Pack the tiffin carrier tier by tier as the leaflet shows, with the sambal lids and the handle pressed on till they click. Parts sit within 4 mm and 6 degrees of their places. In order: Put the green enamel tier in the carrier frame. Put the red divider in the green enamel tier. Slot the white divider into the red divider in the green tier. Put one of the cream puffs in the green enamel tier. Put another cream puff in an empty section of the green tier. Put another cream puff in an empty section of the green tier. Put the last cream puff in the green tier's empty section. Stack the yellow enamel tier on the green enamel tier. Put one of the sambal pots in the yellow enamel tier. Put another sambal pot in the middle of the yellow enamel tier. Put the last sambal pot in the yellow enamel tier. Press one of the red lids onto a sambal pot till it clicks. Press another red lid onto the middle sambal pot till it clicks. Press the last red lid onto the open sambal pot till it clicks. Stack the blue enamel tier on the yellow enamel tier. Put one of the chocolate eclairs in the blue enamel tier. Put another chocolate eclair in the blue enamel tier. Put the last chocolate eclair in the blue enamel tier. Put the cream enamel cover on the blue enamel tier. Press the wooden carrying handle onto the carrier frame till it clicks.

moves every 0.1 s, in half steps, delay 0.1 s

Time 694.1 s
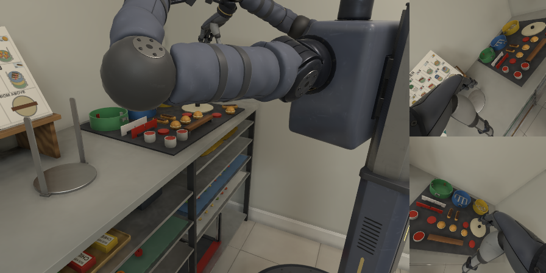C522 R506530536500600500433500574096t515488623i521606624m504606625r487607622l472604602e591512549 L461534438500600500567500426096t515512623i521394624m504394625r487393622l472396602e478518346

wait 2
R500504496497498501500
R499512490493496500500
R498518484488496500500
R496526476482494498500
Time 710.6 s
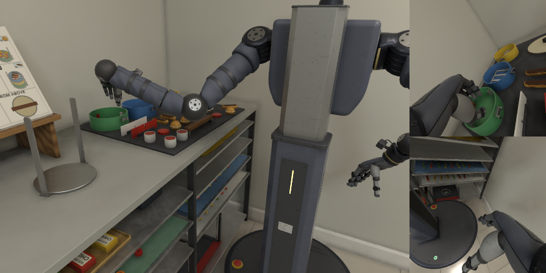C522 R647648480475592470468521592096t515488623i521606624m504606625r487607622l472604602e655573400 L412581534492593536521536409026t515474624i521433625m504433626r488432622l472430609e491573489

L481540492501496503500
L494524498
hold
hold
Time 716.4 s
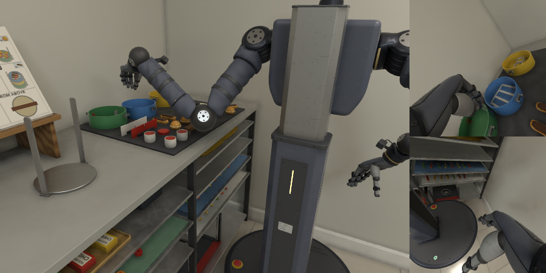C522 R647648481475592470468521592096t515488623i521606624m504606625r487607622l472604602e655573400 L427570557482592535539539417000t515457624i522448626m504450625r487449622l473447609e499584494

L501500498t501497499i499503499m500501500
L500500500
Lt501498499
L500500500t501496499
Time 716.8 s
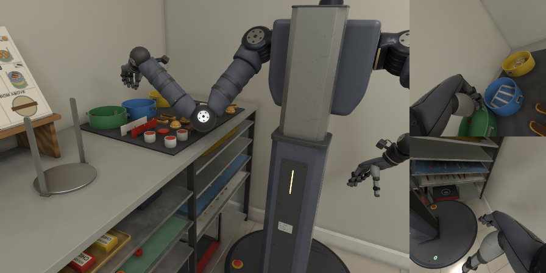C522 R647648480475592470468521592096t515488623i521606624m504606625r487607622l472604602e655573400 L428570557482592535539539417000t514460625i521451625m504450625r487449622l473447609e499584494

hold
hold
Li501500500
Lt501496499
Li500499500
Lt500497499i500499500
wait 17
Li500498500
hold
hold
hold
hold
hold
hold
hold
hold
hold
hold
Li501498500
hold
hold
Lt500498499
hold
Lt500497499i500498500
Lt501496499
Li500497501
L493508493t500499499i501496500m500497500r500497500l499497500
L482516484t500508500i501489502m500489502r500492500l498491501
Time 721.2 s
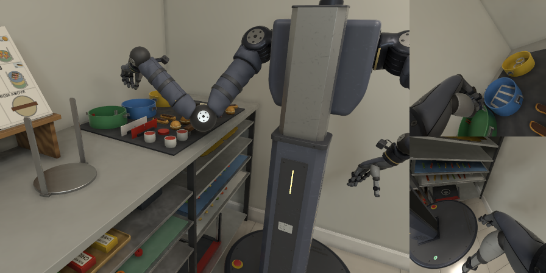C522 R647648480475592470468521592096t515488623i521606624m504606625r487607622l472604602e655573400 L428570557482592535539539417000t514460624i522450625m504451625r487449622l473447609e499584493

L468530472498502499500t500515500i501484501m500486501r500487500l500489500
L456542465t500514500i500483500m500488499r500491500l501488500
L446550455498504499500i499490499m500492499r500491500
L440556449t501503500i499495499l500495500
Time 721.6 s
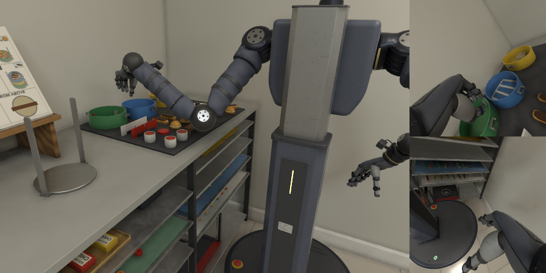C522 R647648480475592470468521592096t515488623i521606624m504606625r487607622l472604602e655573400 L420577550483592534538538416023t514473624i522435626m504436625r487437621l472434609e498583492

L443552451500504500500
L452544460
L466532471498502499500t500499500i500501499
L479522481
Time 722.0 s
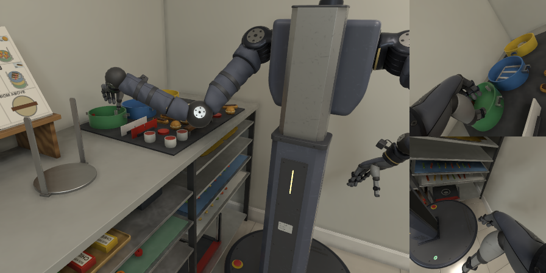C522 R647648480475592470468521592096t515488623i521606624m504606625r487607622l472604602e655573400 L409588541485592535536538415027t515475624i521432626m504433625r487432622l472430609e494579492

L488510490
L495504497
hold
hold
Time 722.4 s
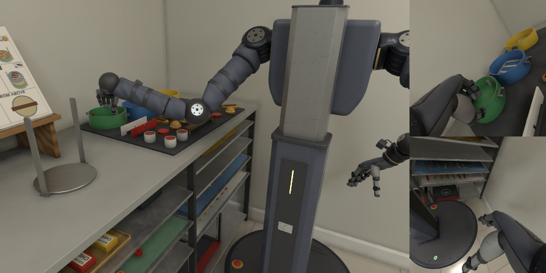C522 R647648480475592470468521592096t515488623i521606624m504606625r487607622l472604602e655573400 L406590539485593534536537414026t515474624i521433625m504433625r487432622l472430609e493578492

hold
L500514500
L500530500
L500544500501500498500
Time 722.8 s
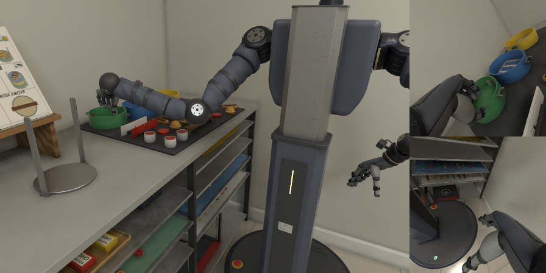C522 R647648480475592470468521592096t515488623i521606624m504606625r487607622l472604602e655573400 L406592539485593534536537414026t515474624i521433625m504433625r487432622l472430609e494579493

L500550500
L502544501
L502530501
L500514500
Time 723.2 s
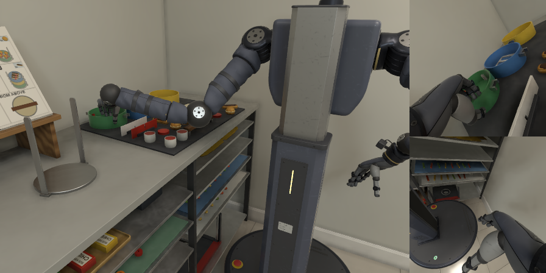C522 R647648480475592470468521592096t515488623i521606624m504606625r487607622l472604602e655573400 L407601539486593535536537415026t515474624i521433625m504433625r487432622l472430609e496581494

hold
hold
Lt500497500i500503500m500504500r500504500l500505500
Lt500496500i500504500m500505500r500505500
Lt500496500m500505500r500505500l500506500
